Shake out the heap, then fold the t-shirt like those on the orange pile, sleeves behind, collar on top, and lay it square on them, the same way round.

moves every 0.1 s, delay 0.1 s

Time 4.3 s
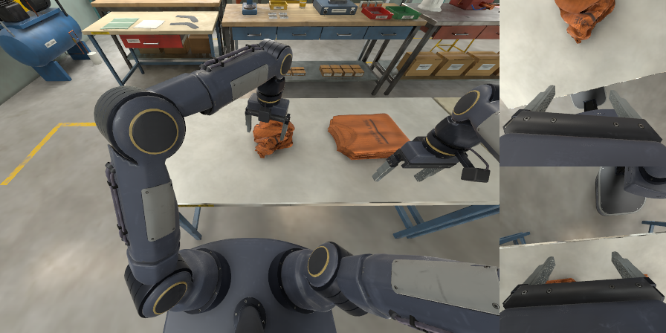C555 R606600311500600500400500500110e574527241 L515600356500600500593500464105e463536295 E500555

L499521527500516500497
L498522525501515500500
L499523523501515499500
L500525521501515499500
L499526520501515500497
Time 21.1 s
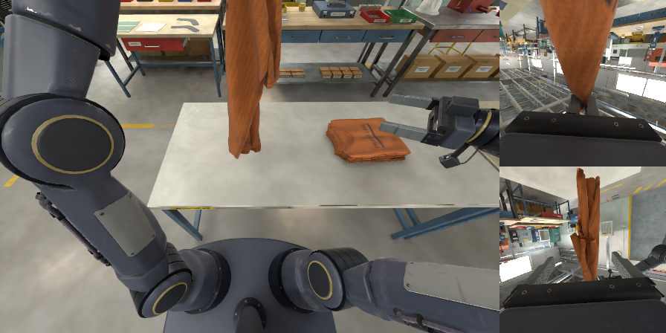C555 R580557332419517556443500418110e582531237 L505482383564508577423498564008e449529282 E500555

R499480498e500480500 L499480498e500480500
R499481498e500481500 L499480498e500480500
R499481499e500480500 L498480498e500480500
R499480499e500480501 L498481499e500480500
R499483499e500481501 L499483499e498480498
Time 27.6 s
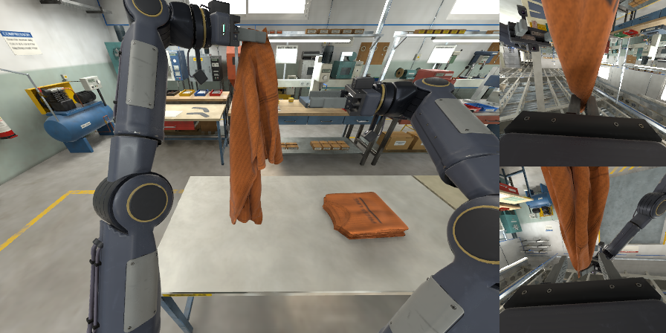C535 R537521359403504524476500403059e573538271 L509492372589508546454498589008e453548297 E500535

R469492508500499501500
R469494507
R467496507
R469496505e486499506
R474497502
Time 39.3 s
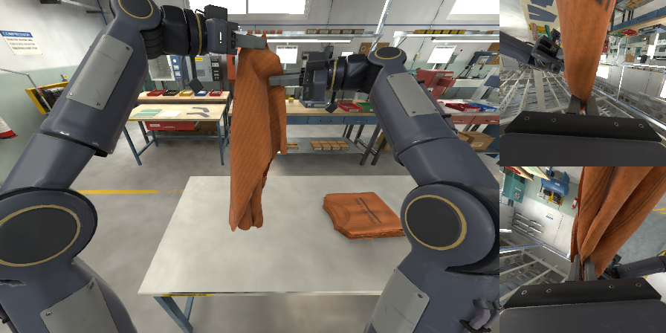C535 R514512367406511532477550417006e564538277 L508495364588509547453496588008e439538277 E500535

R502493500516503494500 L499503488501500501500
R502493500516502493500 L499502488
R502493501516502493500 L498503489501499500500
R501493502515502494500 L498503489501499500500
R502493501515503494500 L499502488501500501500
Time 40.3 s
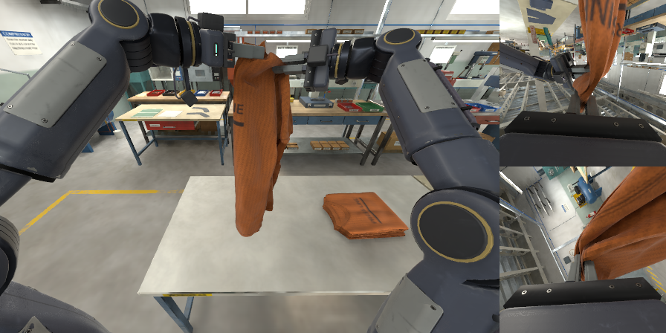C535 R517505370412509547490592463006e564537273 L507498353587509549451492587008e431535263 E500535

R501495500509502496500e499499499 L499501492
hold
R502499501502501500500
hold
hold
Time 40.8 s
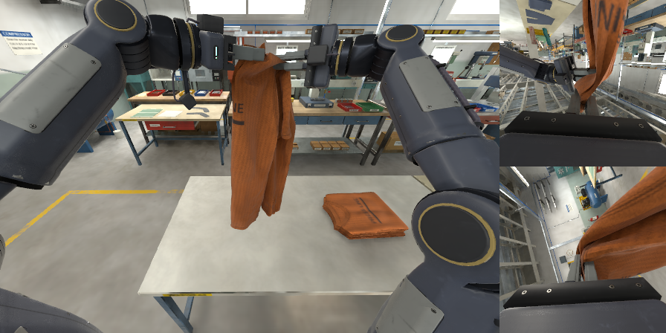C535 R517504370413508549495596474006e564536273 L507499351586509550450491586009e430535261 E500535

L498499496
hold
hold
hold
hold
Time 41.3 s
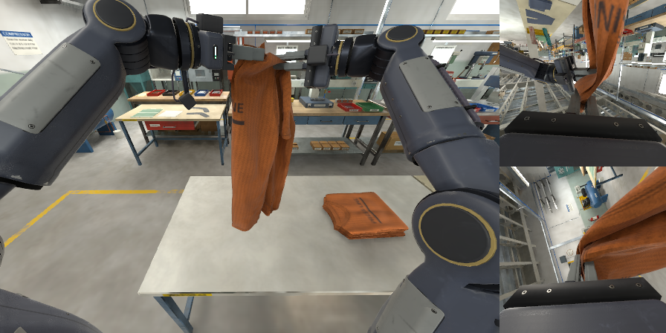C535 R517504370413508549495596474006e564536272 L507499351586509550451491586009e430535261 E500535

hold
hold
hold
hold
hold
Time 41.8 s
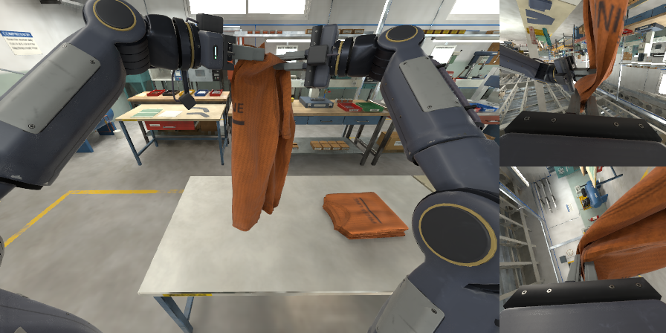C535 R517504370413508549495596474006e564536272 L507499351586509550451491586009e430535261 E500535

hold
hold
hold
hold
hold
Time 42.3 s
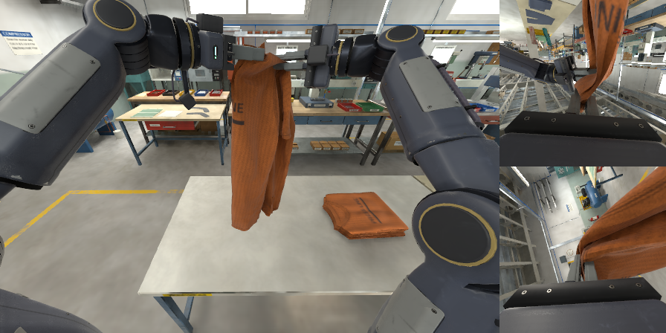C535 R517504370413508549495596474006e564536272 L507499351586509550451491586009e430535261 E500535

L500499498500500500500
hold
hold
hold
hold
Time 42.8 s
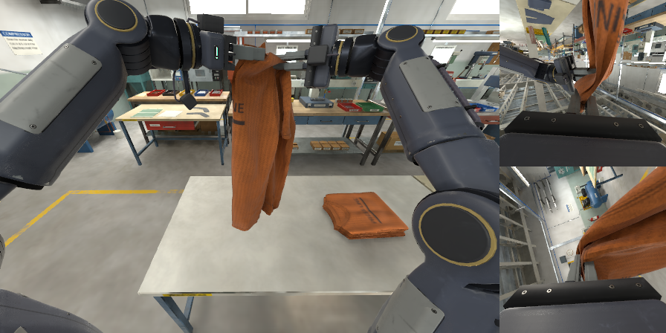C535 R517504370413508549495596474006e564536272 L507499352586508550450491586008e430535261 E500535

L499500497500500500512
hold
hold
hold
hold
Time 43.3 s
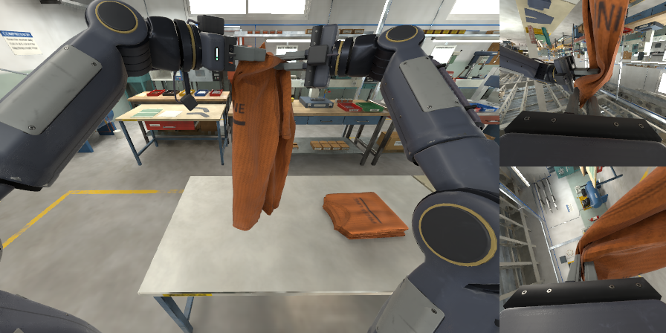C535 R517504370413508549494596474006e564536272 L507499351586508550450491586019e430535260 E500535

R500499498 L499499499
hold
hold
L500500499500500500520
hold
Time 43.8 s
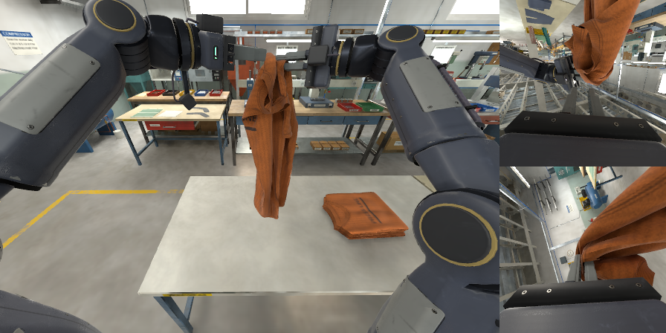C535 R517504371414508550494596474006e564536272 L507499351586508550450491586020e430535260 E500535

hold
L500499498
hold
hold
hold
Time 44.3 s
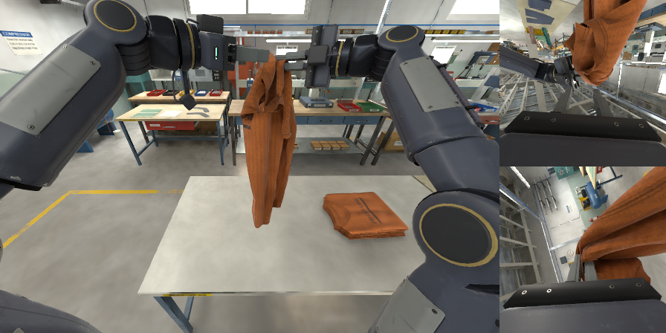C535 R517504370414508550494596474006e564536272 L507499351586508550450491586041e430535260 E500535

hold
L500499498500500500520
hold
hold
hold
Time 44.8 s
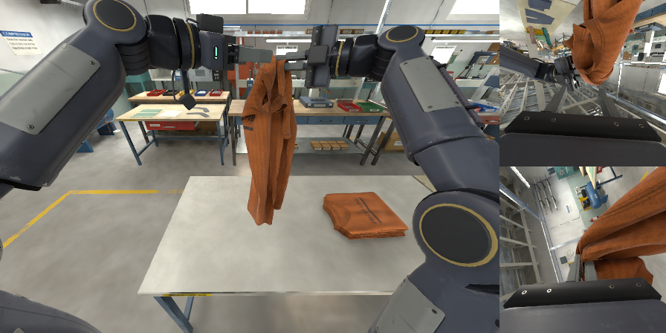C535 R517504370414508550494596474006e564536272 L507499351586508550450491586060e430535260 E500535

hold
hold
hold
hold
hold
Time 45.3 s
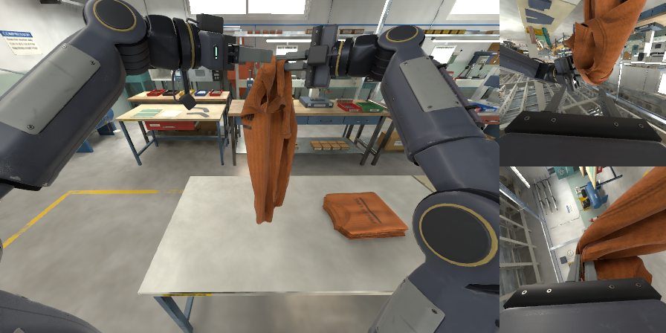C535 R517504370414508550494596474006e564536272 L507499351586508550450491586060e430535260 E500535

hold
hold
hold
hold
hold
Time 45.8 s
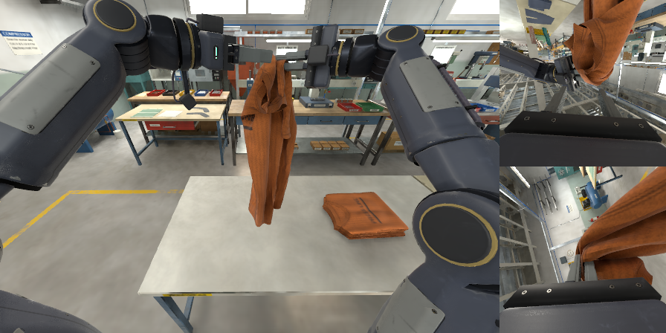C535 R517504370414508550494596474006e564536272 L507499351586508550450491586060e430535260 E500535

R500497499503500498500 L492500493502500502505
R500496499506500496500 L482501487506500504515
R499494498510500494500 L470503482510500506500
R499493498513501492500 L466505480513500508520
R499494499513501492500 L470506482515500510500
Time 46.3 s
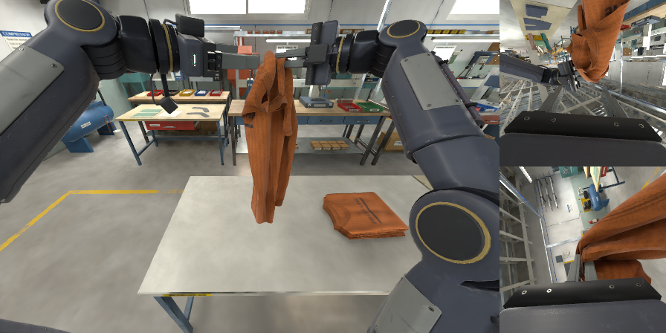C535 R517503371414509550500598482006e563536273 L500500347585509551451481585074e426535254 E500535

R500494499512500494500 L479508487515500510500
R501495499510500495500 L484510491515500510500
R501496499508500495500 L486511493515500510500
R500496498507500495500 L487513493516501509500
R499497499507501496500 L489515493515501509500
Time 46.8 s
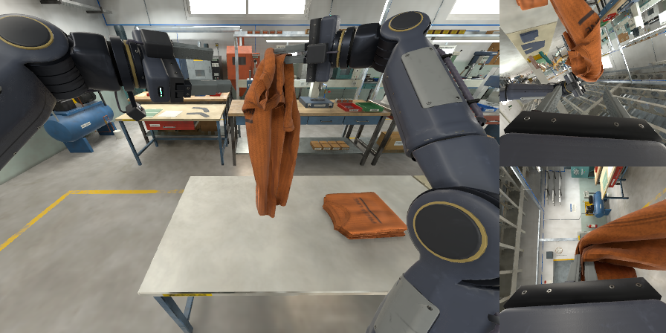C535 R517500371415509553512599503006e563536274 L487505341584509554457449575080e420537242 E500535

R499497499508500496500 L490517494515500510500
R499497498508500495500 L491519494515500510500
R500497498507500495500 L492520495515501510500
R499497498507500496500 L492521495516501510500
R499498499507500496500 L493522495516501509500
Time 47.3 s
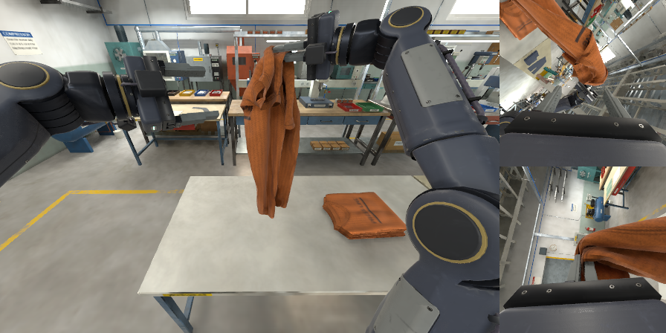C535 R517499371417509554522596517006e563536274 L481516338583508556471421554080e418539234 E500535

R499498498507500495500 L493523495515501510500
R500497498508500495500 L494523496515500510500
R499498499508500496500 L495523496515500509500
R500498499507500496500 L495523496515501510500
R500497498507500495500 L495524497516501510500
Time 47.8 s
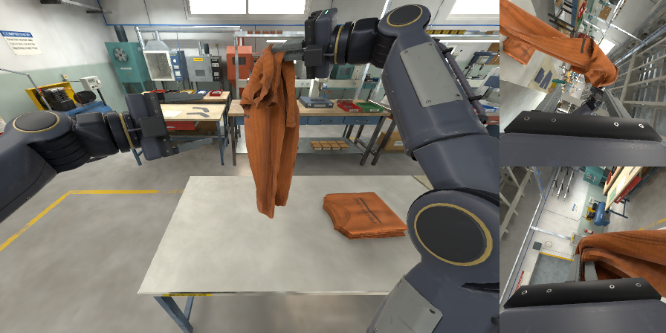C535 R516498371417509555530591530006e563536273 L478529336582506557487405528080e415542228 E500535

R500497499507500495500 L496524497516501510500
R499498499507500496500 L497522497515500510500
R499498499507500496500e504500500 L496522497515500510500
R499498498507500496500e510502501 L497522496515501510500
R500498499507500496500e514503503 L497521497515501510500
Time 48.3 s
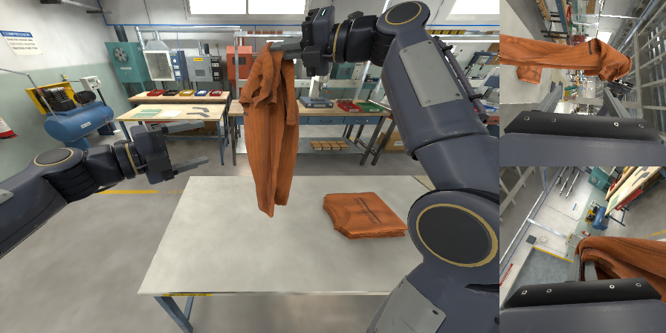C535 R515498371418509556537584540006e563536273 L476541335582504557504400501080e412544225 E500535

R500497498506500496500e514504504 L497521497514500511500
R500497498505500496500e513504505 L497522497514499512500
R500497498505500496500e512505505 L497521497514500511500
R499497498506500497500e512505506 L497522497515500511500
R499497499506500497500e510505506 L498522497514500511500
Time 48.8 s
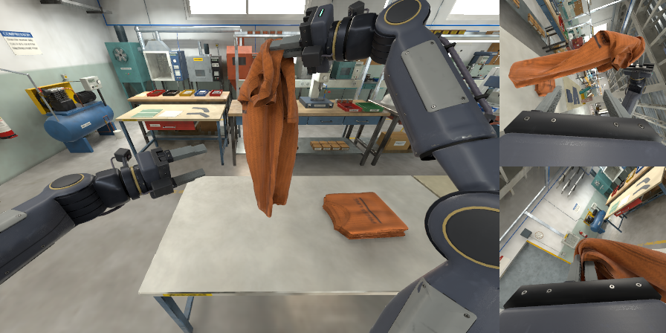C535 R515497371419510558544575550006e571539276 L474554335581505558526408472080e409546224 E500535

R499497498505500496500e509505507 L498522497514500512500
R499496497505500496500e508505507 L497522497515500512500
R499497498506500496500e508506507 L497523497515500511500
R499498498506500497500e507506508 L497523498514499511500e493504502
R499498499505500497500e506506508 L498522498514499511500e493504503
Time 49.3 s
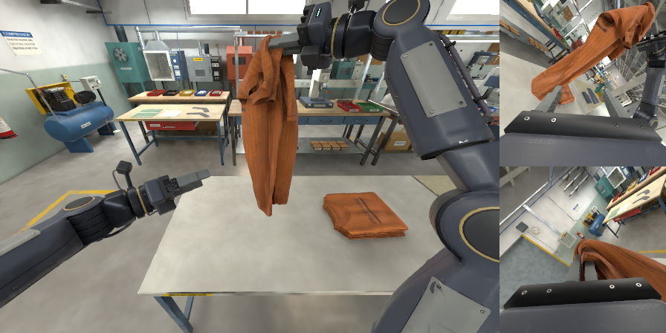C535 R514496371420509559549566557006e576541279 L472567334580505560544426448080e407548224 E500535

R499497498505500496500e505506509 L498523497514500511500e495502504
R500497498505500496500e505506509 L498522498514500511500e497500505
R500497498505500497500e505506509 L499522498514500512500e498499507
R500497498506500497500e504506510 L499524498514500512500
R499498498506500496500e503507510 L498523498514500511500
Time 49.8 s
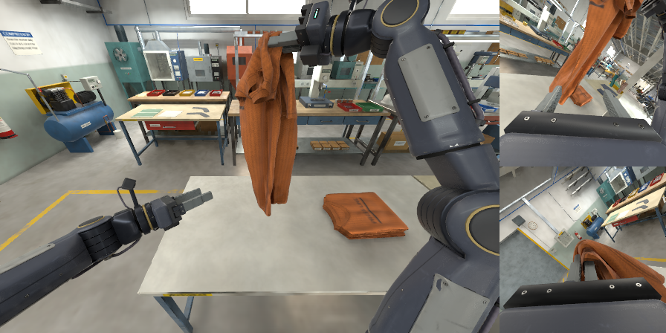C535 R514495371420509560553557562006e579545284 L471580333578506562557454432080e404549226 E500535

R499498499506500496500e502507511 L499523498515500511500
R499497499505500496500e502507512 L500524499515500511500
R499498499505500496500e501507513 L500524499514500511500
R500497498505500497500e501508512 L500523499514499511500
R500498498504500497500 L500519498512500509500
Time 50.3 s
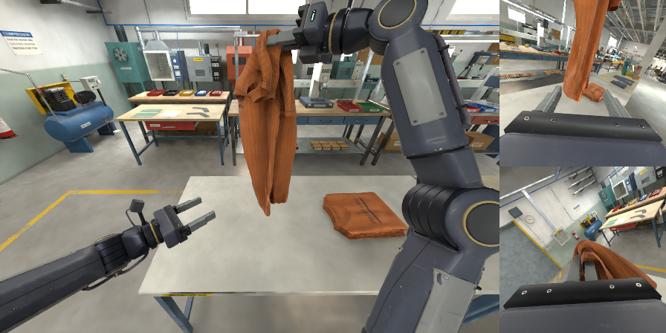C535 R513494372421509561557546568006e580549290 L470594333577504563563486424080e407545234 E500535

R500498498503500498500e499505508 L500513498509500507500
R500498498502500499500e500505507 L500506499
Re500502503
hold
hold
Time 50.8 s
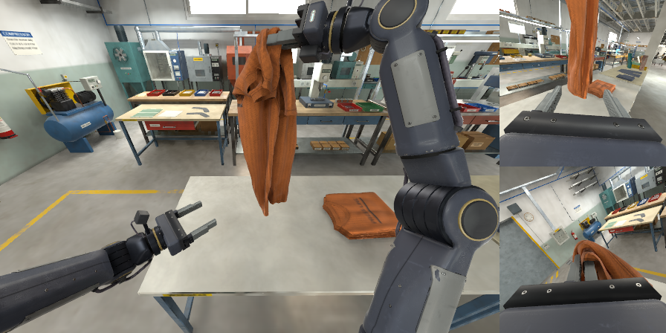C535 R513494371421509561559542569006e580551293 L470599333577504564564499423080e416539242 E500535

hold
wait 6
R501503497497501499500
R501508494494503499500
R501511491490505498500
R502514490487506497500
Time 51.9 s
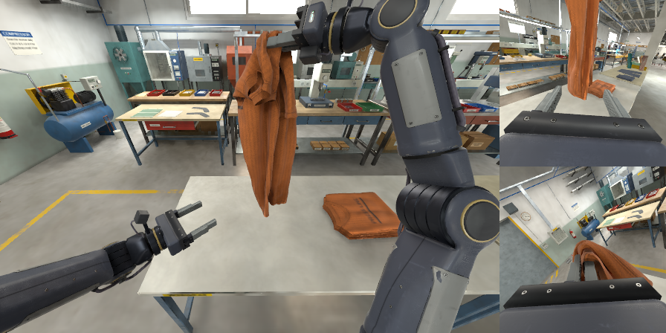C535 R513496370423513562560545566006e581550292 L470599333577504564564499423080e416539242 E500535

R501516489485506496500
R501518488485506496500
R501517488486506496500
R502517488485506496500
R502516488485507496500
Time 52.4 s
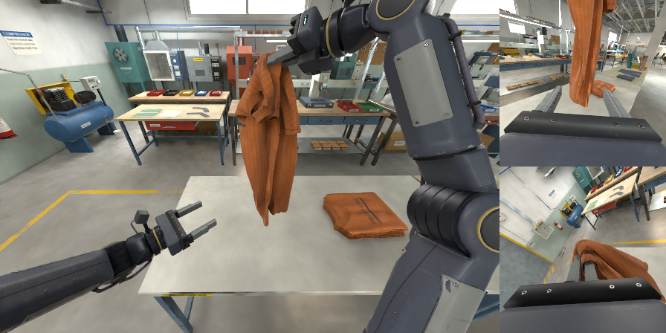C535 R514505365432535564570556544006e579546287 L470599333577504564564499423080e416539242 E500535

R502517488485507496500
R502517487485506497500
R502517487485506497500
R502517487485506496500
R502516488486506496500
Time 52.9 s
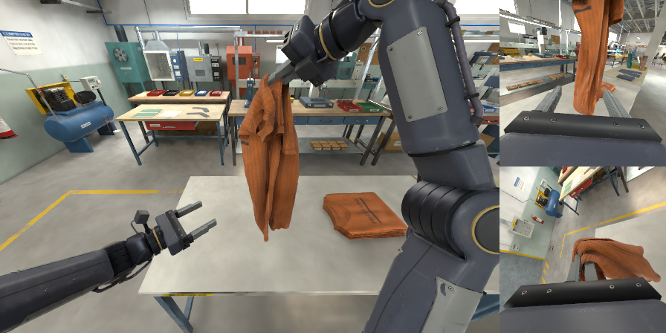C535 R515515359442557558578560518006e574544286 L470599333577504564564499423080e416539242 E500535

R501513490488505497500
R501508492492503498500
R501504494496502498500
hold
R501499498500500500500
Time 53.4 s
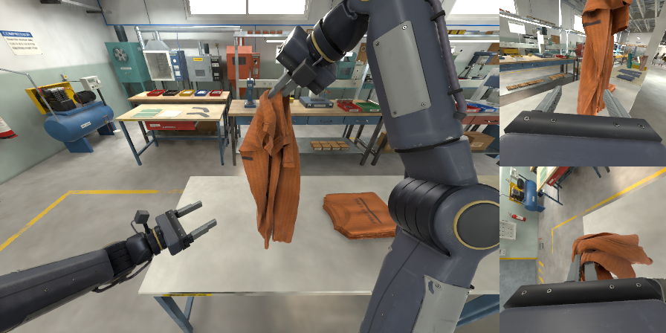C535 R515521355449570551581558501006e569543287 L470599333577504564564499423080e416539242 E500535

hold
hold
hold
hold
hold
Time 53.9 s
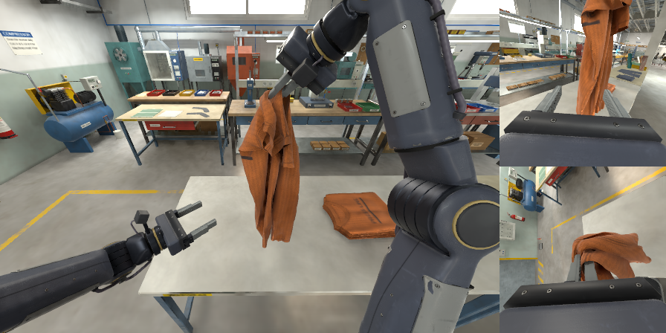C535 R516521355450570550581558500006e569543287 L470599333577504564564499423080e416539242 E500535

hold
hold
hold
R496518503
R492538507
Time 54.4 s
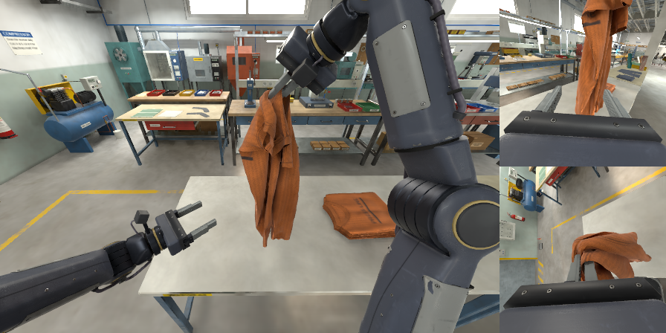C535 R516521355450570550581558500006e569543287 L470599333577504564564499423080e416539242 E500535

R492547507e534509493
R492547506e528509494
R492541506e520506495
R495523503
R500502499
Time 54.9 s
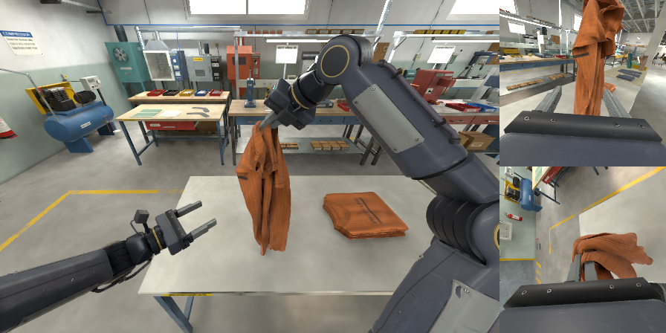C535 R511544360450570550582558500006e585547283 L470598333577504564564499423080e415539242 E500535

R505477494
R508460491
R509453490
R510453490
R508460491
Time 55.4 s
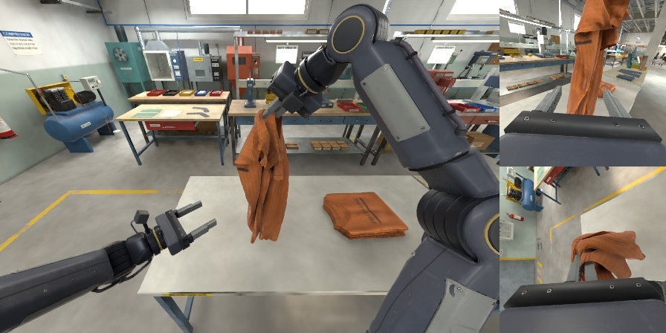C535 R513532357450570550581558500006e578545285 L470598333577504564564499423080e416539242 E500535

R504478494500500500500
R500499499
R497522504
R494538507
R492545507e532507492
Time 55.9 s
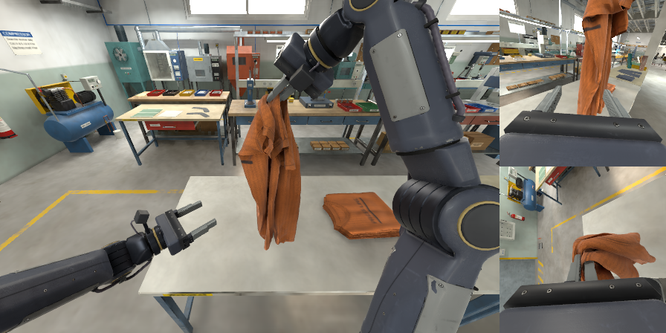C535 R514525356450570550582558500006e574544286 L470598333577504564564499423080e416539242 E500535

R491546506e526507494
R492538505
R496520502
R501497498
R506473493
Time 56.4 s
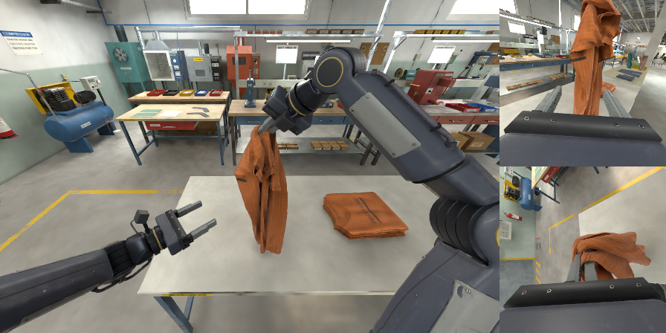C535 R510546360450570550581558500006e585547283 L470598333577504564564499423080e415539242 E500535

R508458490
R509453490
R509453491
R508462492
R504482494
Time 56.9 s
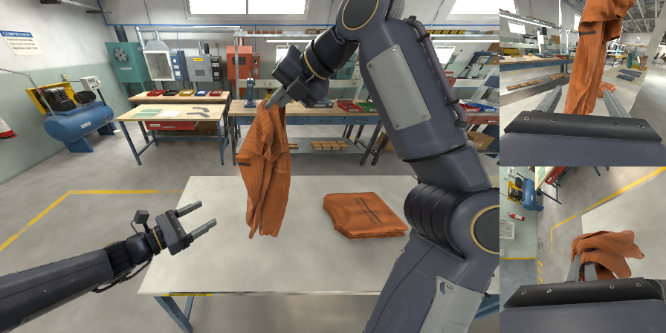C535 R514528357449570550581558500006e573544286 L470598333577504564564499423080e415539242 E500535

hold
hold
hold
hold
hold
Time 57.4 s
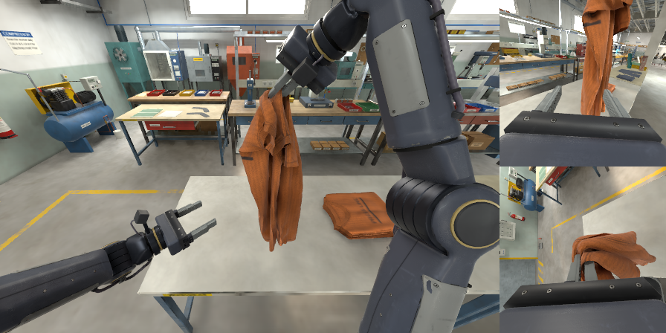C535 R515521355450570550581558500006e568543287 L470598333577504564564499423080e415539242 E500535

hold
hold
hold
hold
hold
